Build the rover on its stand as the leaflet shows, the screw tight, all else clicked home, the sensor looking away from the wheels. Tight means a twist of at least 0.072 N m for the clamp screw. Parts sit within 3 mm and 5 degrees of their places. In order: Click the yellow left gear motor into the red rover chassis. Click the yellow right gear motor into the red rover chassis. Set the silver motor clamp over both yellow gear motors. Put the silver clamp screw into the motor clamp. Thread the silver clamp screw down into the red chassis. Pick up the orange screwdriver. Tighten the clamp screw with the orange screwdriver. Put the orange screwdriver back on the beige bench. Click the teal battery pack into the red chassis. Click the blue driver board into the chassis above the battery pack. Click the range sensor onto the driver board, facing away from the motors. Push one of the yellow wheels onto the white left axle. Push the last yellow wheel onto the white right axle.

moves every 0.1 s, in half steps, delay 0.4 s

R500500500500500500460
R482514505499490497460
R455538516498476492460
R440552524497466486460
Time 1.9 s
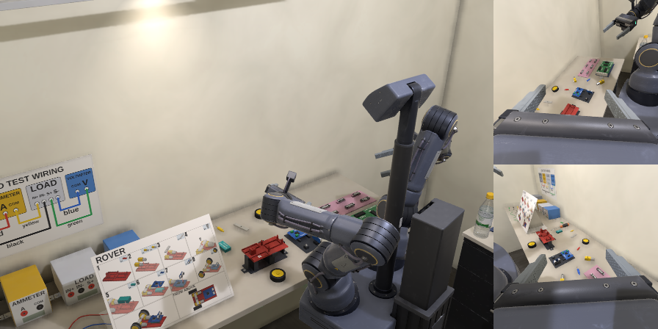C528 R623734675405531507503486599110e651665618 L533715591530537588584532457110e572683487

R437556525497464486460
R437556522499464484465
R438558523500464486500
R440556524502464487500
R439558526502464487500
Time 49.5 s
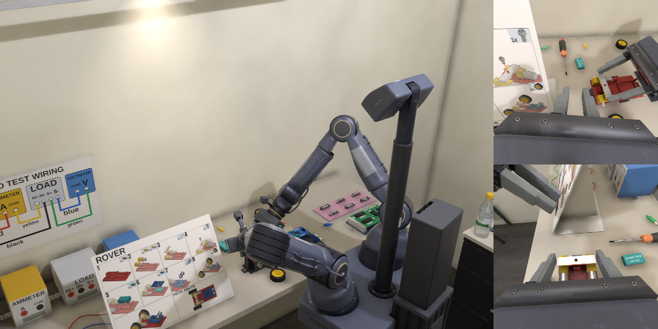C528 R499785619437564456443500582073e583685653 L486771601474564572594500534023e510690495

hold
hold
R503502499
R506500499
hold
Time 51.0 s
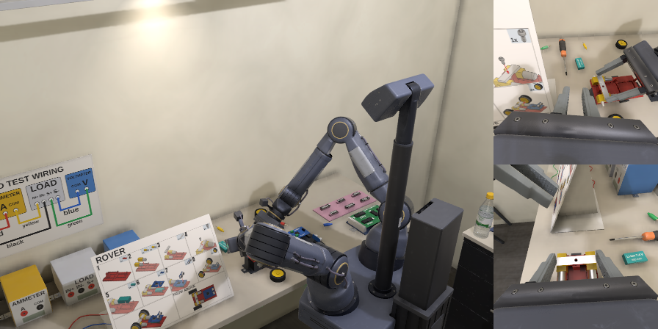C528 R499787619437564456443500582073e582687655 L486771602474564572594500534023e510690495

R505500496
R504498498
R501498498
hold
hold
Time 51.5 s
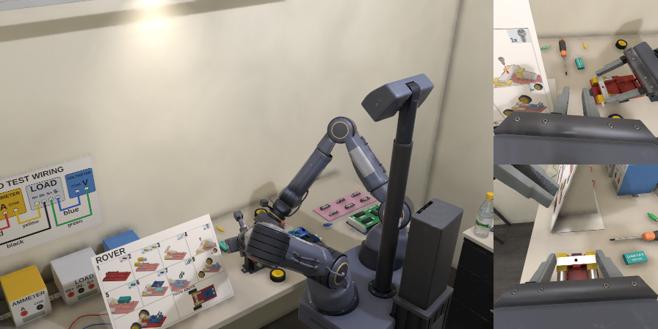C528 R499788619437564456443500582073e582687655 L486771602474564572594500534023e510690495

hold
hold
R503498499
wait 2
R503498499500500500510
R503498499501498498509
hold
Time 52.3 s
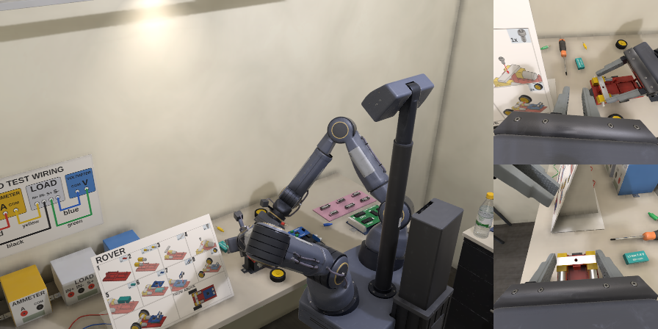C528 R499788619437564456443500582073e582687656 L486771601474564572594500534023e510690495

hold
hold
hold
hold
hold
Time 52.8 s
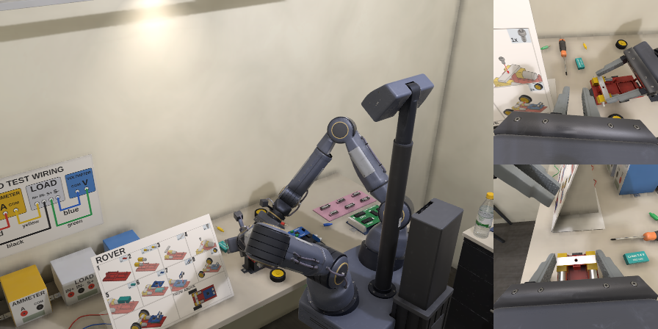C528 R499787619438564455442500581082e582687655 L486771601474564572594500534023e510690495

R503480499
R504462498
R513452487
R528454473
R548470455
R558488443e532484503
R543498459
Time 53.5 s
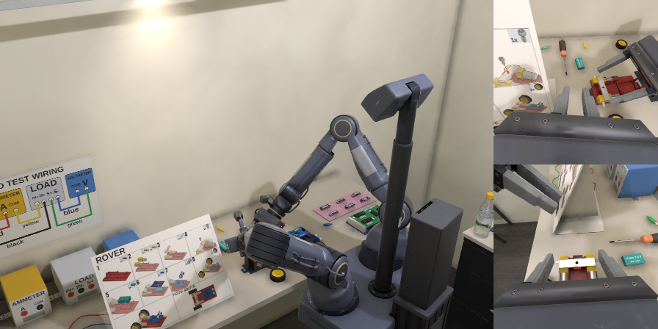C528 R500782618438564456442500581082e584684653 L486771601474564572594500534023e510690495

R517500485
hold
hold
B500501501
B503509510
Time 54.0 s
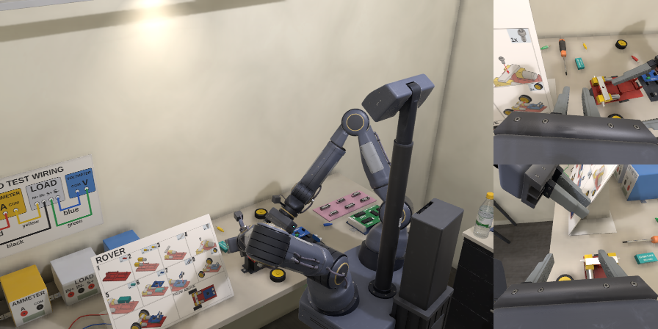C528 R510777608438564456442500582082e592678650 L486771601474564572594500534023e510690495

B507524527
B510538542
B512546550
B512545550
B510536540
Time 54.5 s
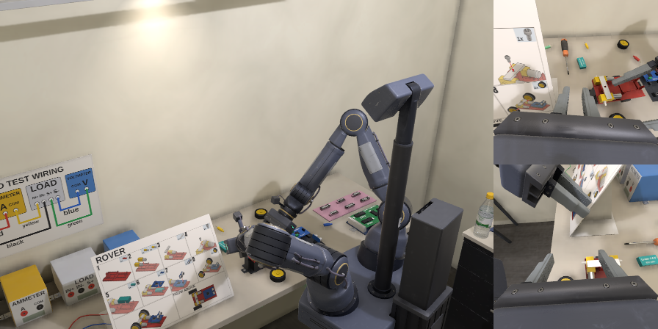C528 R508777606438564454440500580082e590678650 L484771598472564571593500536023e509690493

B506521525
hold
hold
hold
hold
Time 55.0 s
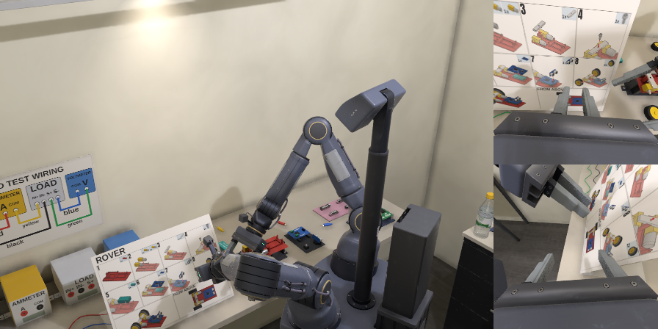C528 R482778576447565445428500569082e555678634 L460772565461564566586499551023e504690465

hold
hold
hold
R524504518507486501460
R544508535516472504460
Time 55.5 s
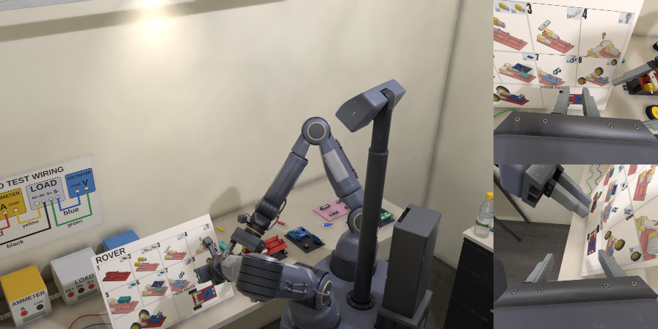C528 R483778577447564445428500569082e555678634 L460771566461564566586500552023e504690465

R554512545518466504460
R552512544520466503500
R552514544520468503460
R552512544520466503460
R552512544520466503468
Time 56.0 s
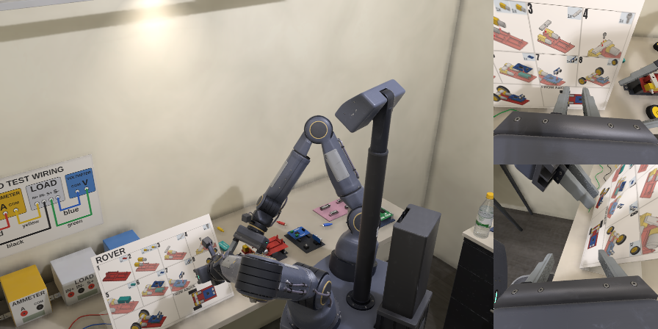C528 R490779583455568442417493556074e559676634 L460771566461564566586500551023e504690465

R551512545520466503500
R551512545520466503500
R551512545520466503500
R551512545518466501500
R552512547518466501500
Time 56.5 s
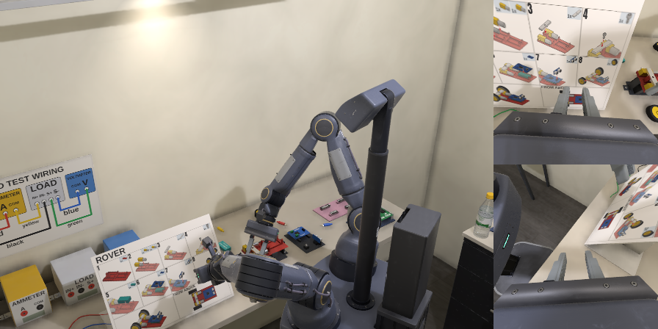C528 R503783595470578444405482526019e564673633 L460771566461564566586500552023e504690465

R549512547518468504500
R549512547518468504500
R551512545520466503500
R551512545520466503500
R549512547520468503500
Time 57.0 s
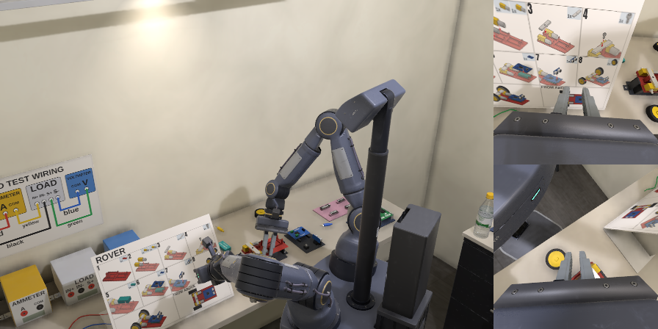C528 R515786606484585450402478495013e568671633 L460771566461564566586500552023e504690465

R549512550520466503500
R549510550520466503500
R551510548520466503500
R549512547520466503500
R548512548520466503500
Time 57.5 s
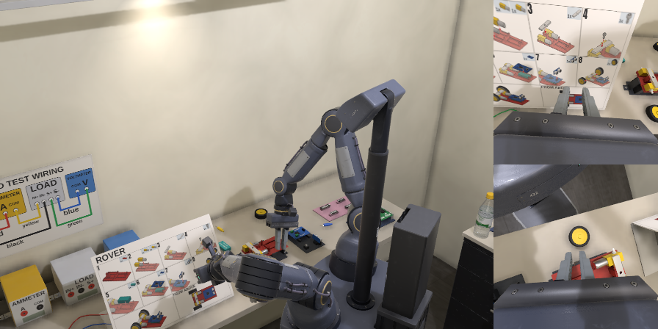C528 R528789619494593463410479462013e573670633 L460771566461564566586500552023e504690465

R548510551520466503500
R548510548518468504500
R548510548518466504500
R548510548520466503500
R547510547520468503500
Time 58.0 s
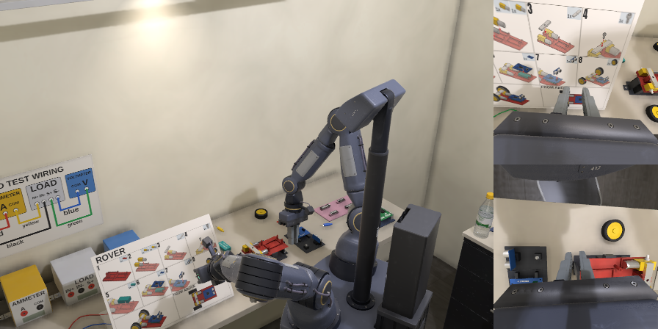C528 R541793633500598481429487430013e580668633 L460771566461564566586500552023e504690465

R542508545520470503500
R528504528513480501500
hold
hold
hold
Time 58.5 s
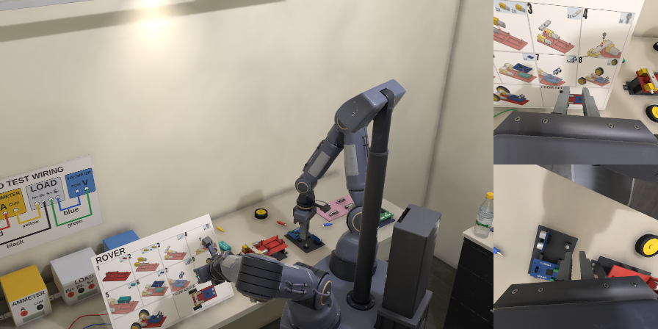C528 R553795646500600498454498411013e586667633 L460771566461564566586500552023e504690465

R499532501
R496560501500502500500
R496562501
R499542499
R501522499
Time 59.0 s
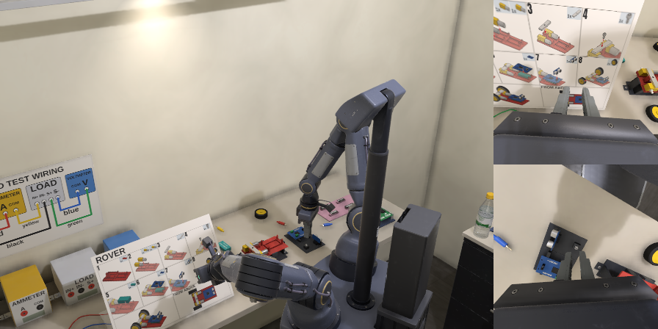C528 R554796647500600500457500410013e586667633 L461771566461564566586500552023e504690465

hold
hold
hold
hold
R500498500500500500487
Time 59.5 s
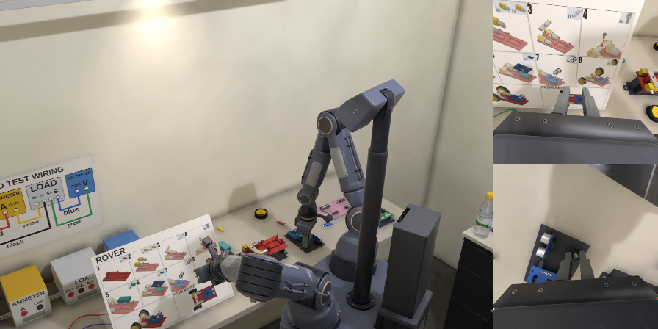C528 R553808647500600500456500410013e571673639 L461771566461564566586500552023e504690465

hold
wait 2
R503496500
R503482500
R500466497
R492450494500494500500
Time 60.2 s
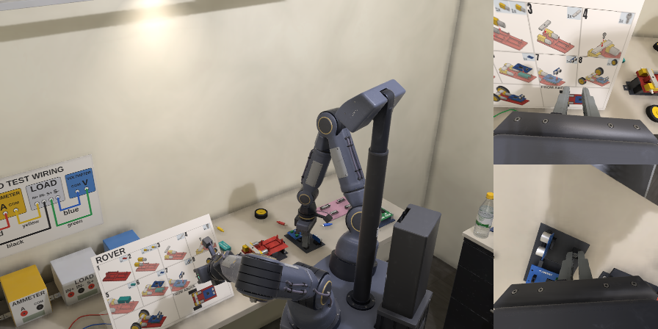C528 R553808648500600500456500410007e571673639 L460771566461564566586500552023e504690465

R480444489500486500500
R462446479500476500500
R445448470500468500500
R439454467500466500500
R436458464499464501500
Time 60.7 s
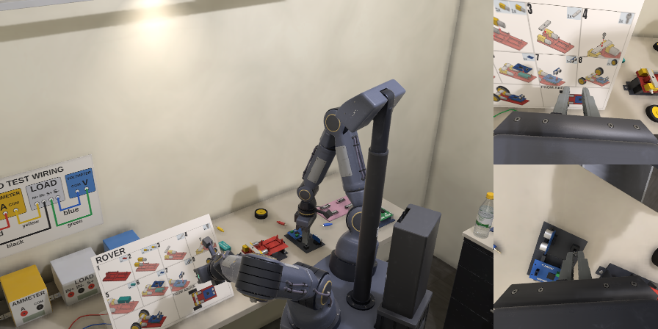C528 R552800647500600500459500409007e581668634 L461771566461564566586500552023e504690465

R438466466499464501500
R439470467500464500500e479500487
R439472467500464500500e473500487
R439476465499464501500
R438482466499462501500
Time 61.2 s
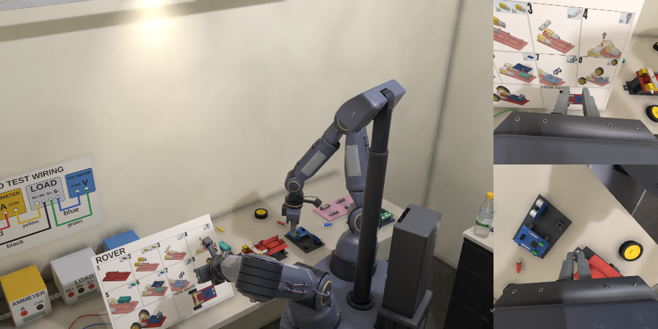C528 R538788639500600500485500401007e584666630 L460771566461564566586500552023e504690465

R439486467500462500500
R441490469500464500500
R441496466499464501500
R441502466499464501500
R444506469501466501500
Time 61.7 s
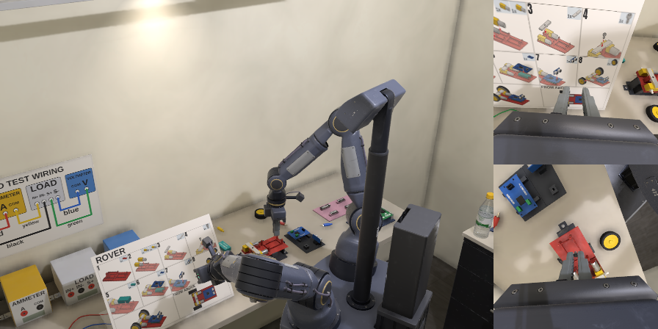C528 R519781630500600500523500403007e574668628 L460771566461564566586500552023e504690465

R455516477501474501500
R473524484499476501500
R487518493499450501500
R497506497500418503500
R501500501500402500500
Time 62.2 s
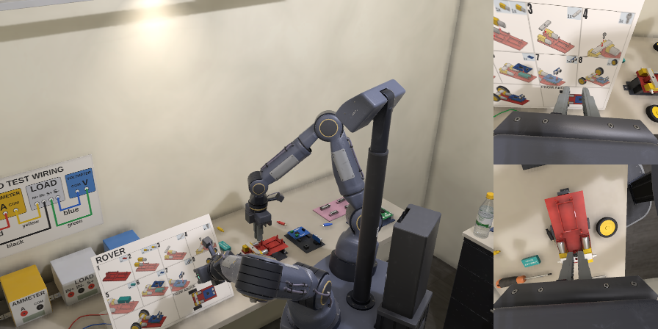C528 R503781621501600500553500415007e561672626 L460771566461564566586500552023e504690465

R504498501500398500500
R503498500500398500500
R503498500499398501500
R501500501499400501500
R501500501501400501500
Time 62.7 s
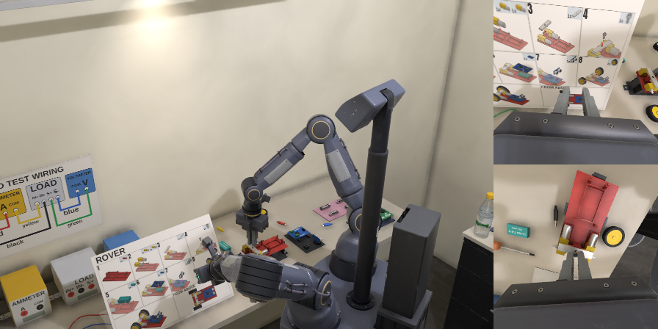C528 R501784619500600500589500455007e559675631 L460771566461564566586500552023e504690465

R503498500501398501500
R503498500500396500500
R503500500500398500500e501514521
R503500500500396500500
R503498500500398500500
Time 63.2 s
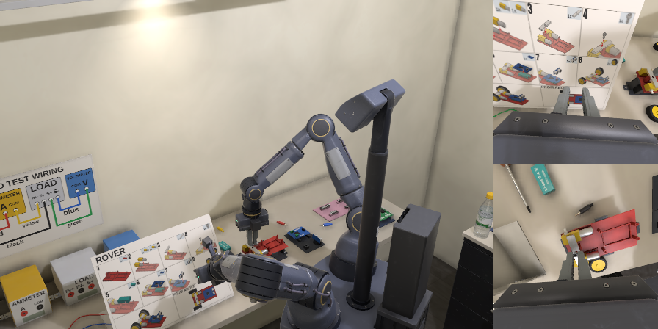C528 R500784620500600500589500545007e560678639 L460771566461564566586500552023e504690465

R503498500500404500500
R503498500499440501500
R503500500
R503500500500496500500
hold
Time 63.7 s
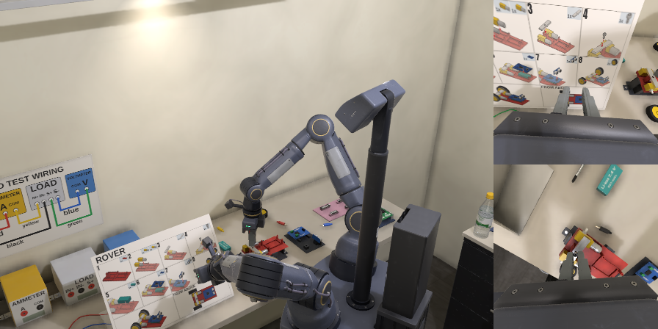C528 R501784620500600500507500600007e560683647 L460771566461564566586500552023e504690466

hold
R504500501500502500500
R507502501
R506504500
R503506500
